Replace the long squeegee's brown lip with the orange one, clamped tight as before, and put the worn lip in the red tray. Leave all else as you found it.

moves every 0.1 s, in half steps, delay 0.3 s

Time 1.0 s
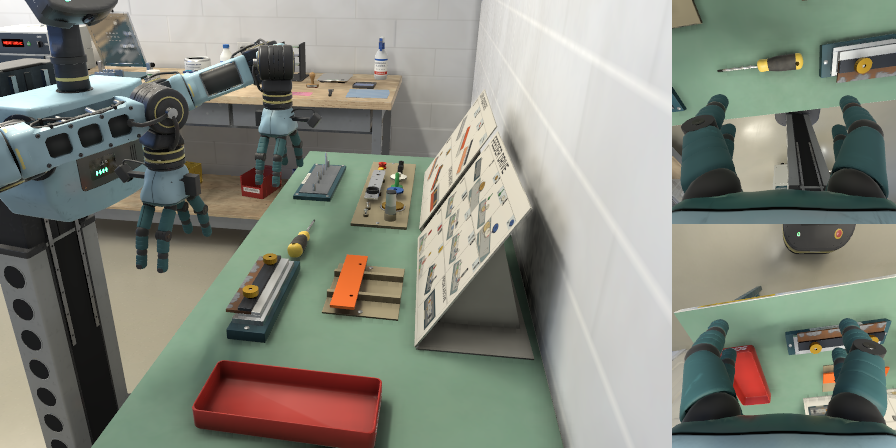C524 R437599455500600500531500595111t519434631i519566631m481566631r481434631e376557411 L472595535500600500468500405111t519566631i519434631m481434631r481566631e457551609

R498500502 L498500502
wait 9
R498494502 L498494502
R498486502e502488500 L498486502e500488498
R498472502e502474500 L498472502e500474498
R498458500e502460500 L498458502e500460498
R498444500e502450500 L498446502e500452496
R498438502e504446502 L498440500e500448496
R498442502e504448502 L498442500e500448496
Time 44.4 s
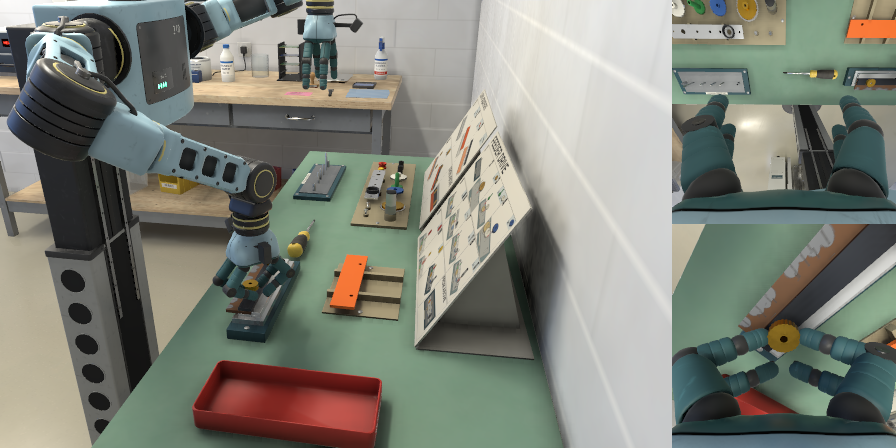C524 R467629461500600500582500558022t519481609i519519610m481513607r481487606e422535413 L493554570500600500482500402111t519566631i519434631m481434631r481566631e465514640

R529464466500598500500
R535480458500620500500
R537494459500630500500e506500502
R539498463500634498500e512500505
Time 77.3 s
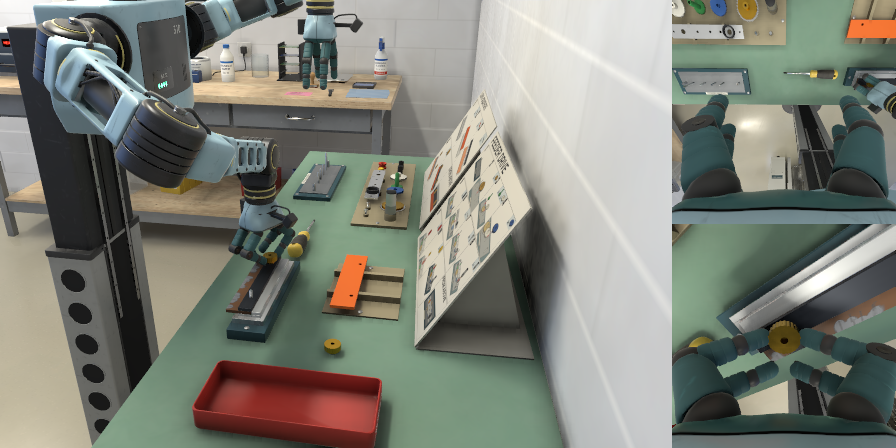C524 R466631498501600500445500417022t519481609i519520609m481513606r481487607e444550430 L493554570500600500482500402111t519566631i519434631m481434631r481566631e465514640

R508498477500348500500
R514498479500348500500
R517498483500348500500e515466509
R519498487498350500500e519466513
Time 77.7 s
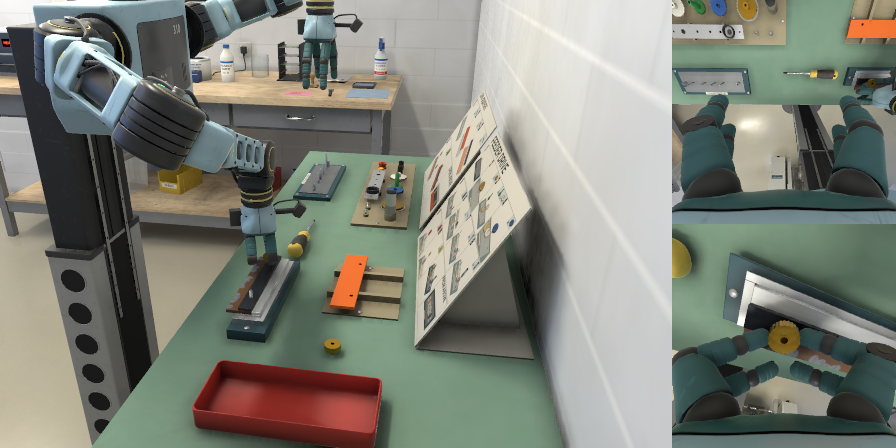C524 R465631494500600500531500405022t519481609i519520609m481513606r481487607e445543428 L493554570500600500482500402111t519566631i519434631m481434631r481566631e465514640

R523498492500350500500e521468518
R522498498500350500500e521468518
R522498504500348500500
R521498510500348500500
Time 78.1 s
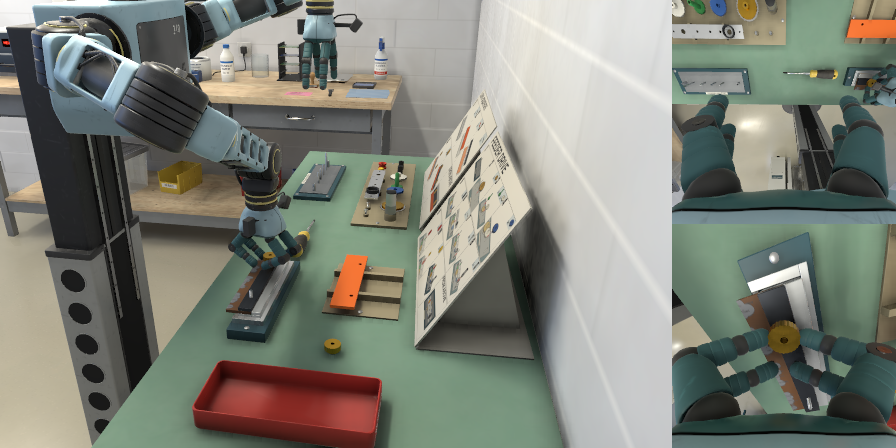C524 R468631491500600500594500465022t519481609i519520609m481513606r481487607e446538429 L493554570500600500482500402111t519566631i519434631m481434631r481566631e465514640

R517498511500368500500
R509498509500406500500
R504496506500446500500
R500490502500476500500
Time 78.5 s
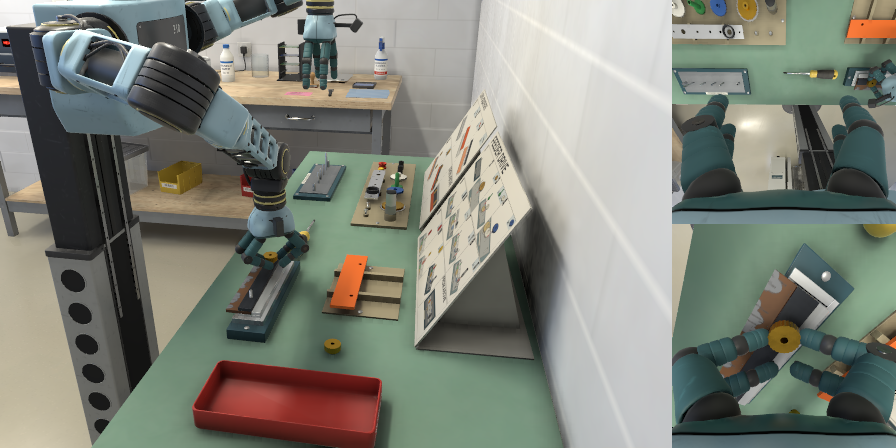C524 R472631492500600500586500551022t519481609i519520609m481513606r481487607e450533432 L493554570500600500482500402111t519566631i519434631m481434631r481566631e465513640

R500488500
R498490500500498500500
R498494500
hold
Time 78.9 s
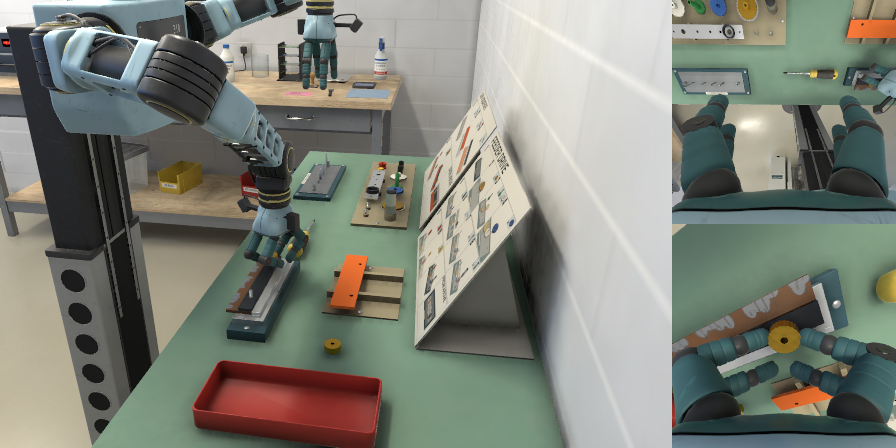C524 R473630493500600500556500583022t519481609i519520609m481513606r481487607e452531434 L493554570500600500482500402111t519566631i519434631m481434631r481566631e465513640

hold
hold
R498484500
R498468496500506500500
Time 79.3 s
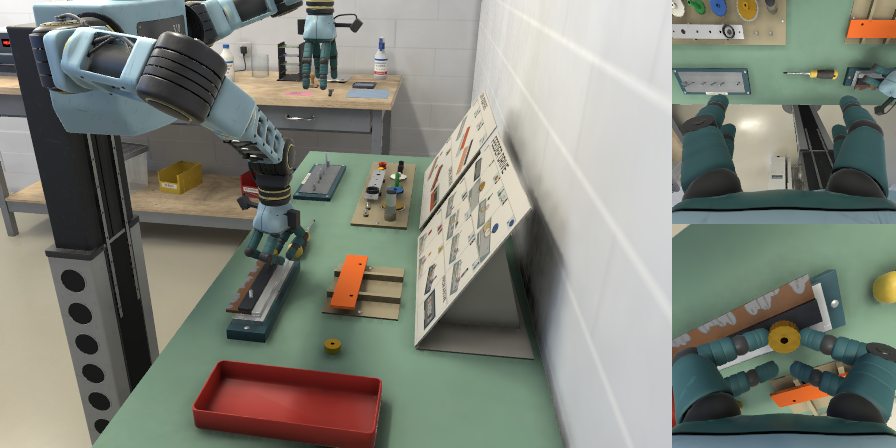C524 R473629493500600500555500583022t519481609i519520609m481513606r481487607e452530434 L493554570500600500482500402111t519566631i519434631m481434631r481566631e465513640

R502454476500532500500
R508450452500564500500
R511464429500596500500e450480448
R514480415500618500500e440500443
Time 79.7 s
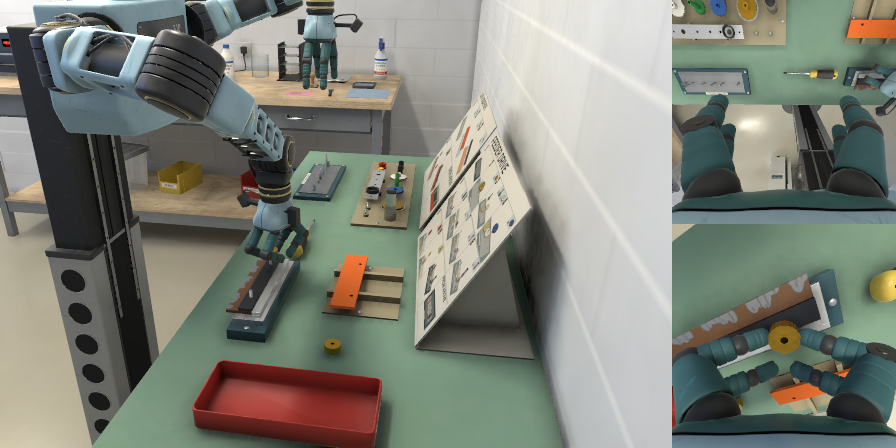C524 R474627493500600500556500583022t519481609i519520609m481513606r481487607e451529434 L493554570500600500482500402111t519566631i519434631m481434631r481566631e465513640

R513494407500632500500e434522443
R513498409500638500500e433524453
R512500413500638500500e445516462
R514500419500638500500e454508471
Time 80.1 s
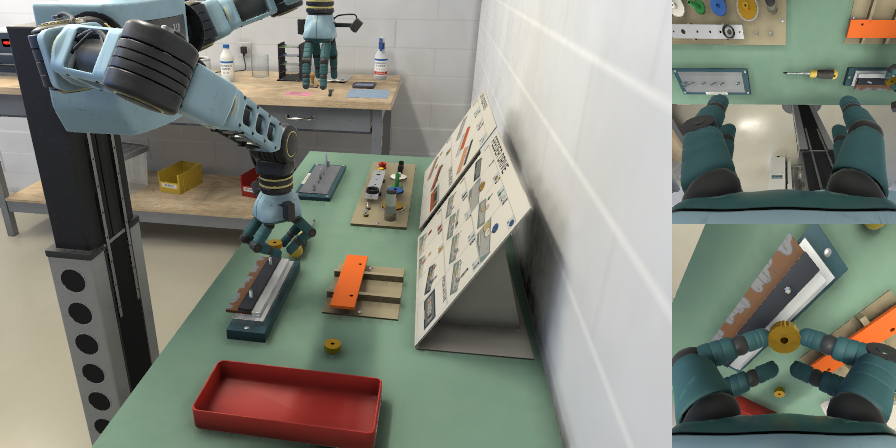C524 R476621483500600500588500547022t519481609i519520609m481513606r481487607e443526425 L493553570500600500482500402111t519566631i519434631m481434631r481566631e465513640

R516498423498638500500
R515498427498638500500
R519500431498638500500
R523502434500636500500
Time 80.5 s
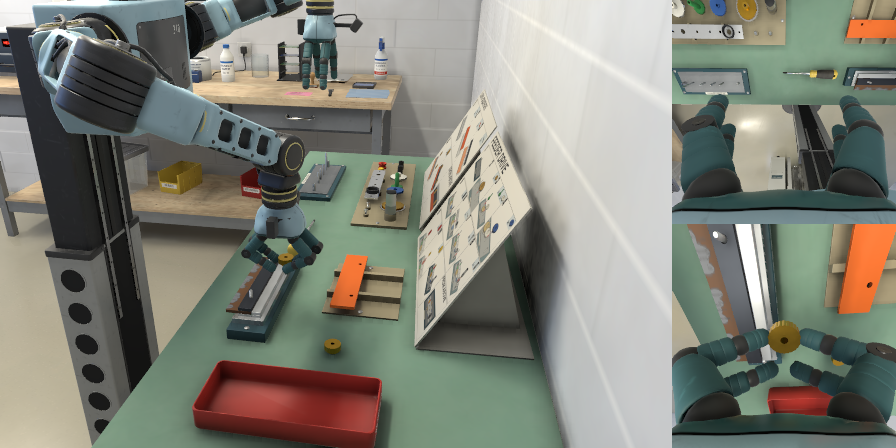C524 R479621468500600501595500468022t519481609i519520609m481513606r481487607e433529418 L493554570500600500482500402111t519566631i519434631m481434631r481566631e465514640

R527516438500630500500e494510498
R526534446500618500500e510510505
R521558461498586498500e521522512
R512576479498552498500e529528516
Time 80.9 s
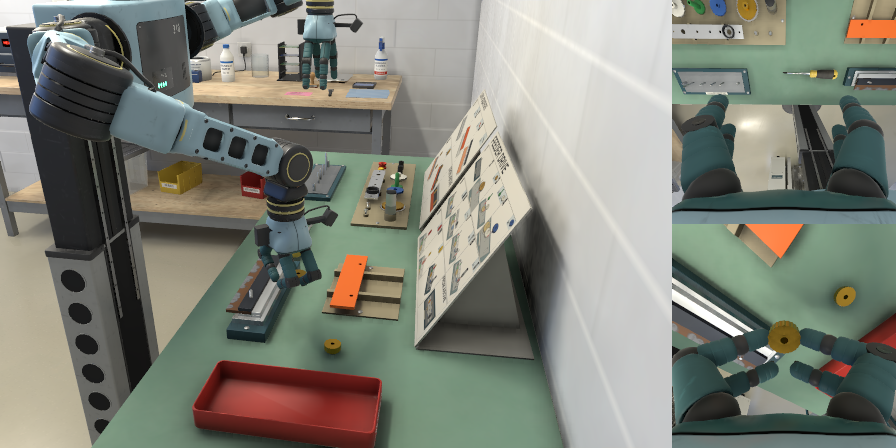C524 R482621455500600500541500409022t519481609i519520609m481513606r481487607e427531415 L493554570500600500482500402111t519566631i519434631m481434631r481566631e465514640

R503584490e529536518
R498582498
R496566502
R496548502
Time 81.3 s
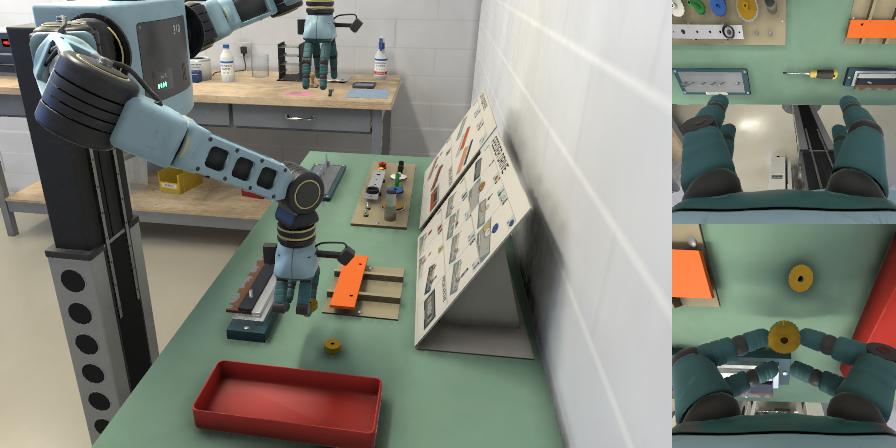C524 R486629448500600500485500401022t519481609i519520609m481513606r481487607e429534416 L493554570500600500482500402111t519566631i519434631m481434631r481566631e465514640

R498526502
Rt500503498i500496498
Rt500501500i500499500
Rt500499500i500501500m500501500r500499500
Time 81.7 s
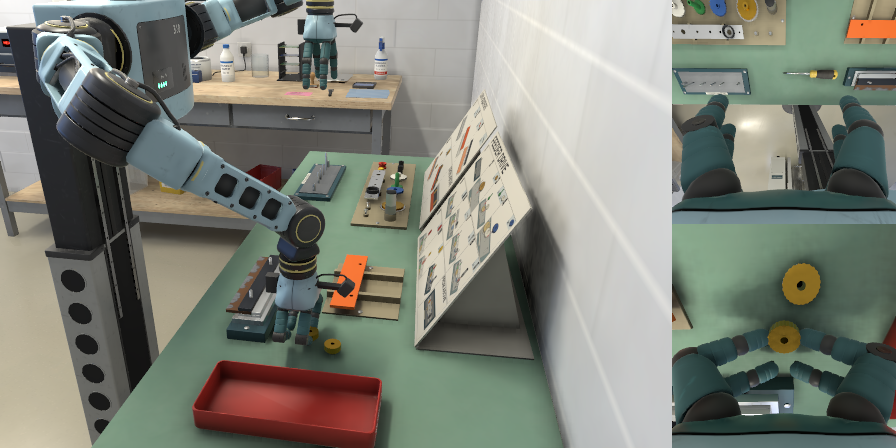C524 R487642447500600500482500402022t519481609i519520609m481513606r481487607e433539419 L493554570500600500482500402111t519566631i519434631m481434631r481566631e465514640

R498496502t500496500i500503500m500503500r500497500
Rt500495500i500504500m500505500r500495500
hold
Rt500499500i500501500m500506501r500494501
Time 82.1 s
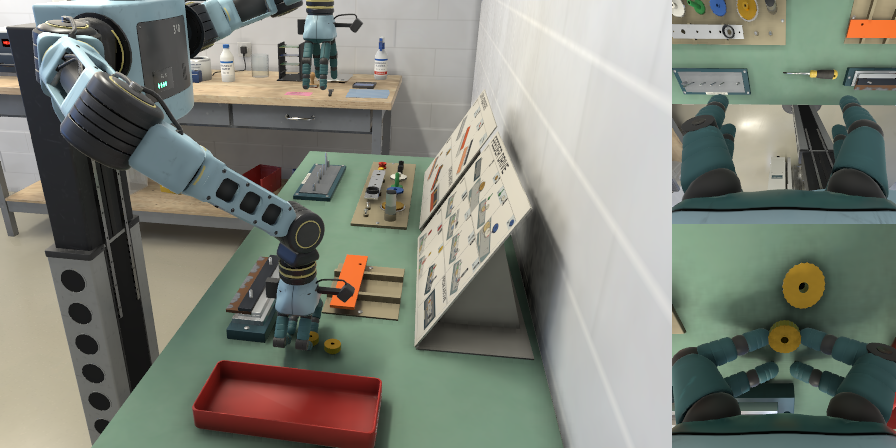C524 R487643447500600500482500402024t519481609i519521610m481514606r481487607e434540419 L493554570500600500482500402111t519566631i519434631m481434631r481566631e465514640

Rm500505502r500495502
Rm500505502r500495502
R498484500t500499500
R498456500t500499500m500503501r500497501
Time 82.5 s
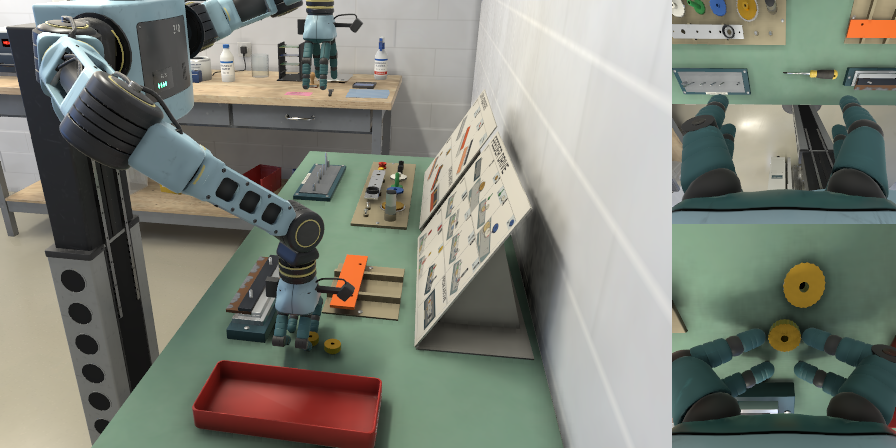C524 R487643447500600500482500402031t519476609i519524610m481518607r481482607e433540419 L493554570500600500482500402111t519566631i519434631m481434631r481566631e465514640

R498426504500504502500
R493406508500510502500
R486404523500530502500t500501500m500499500r500501500
R470414548500562500500m500499500r500501500
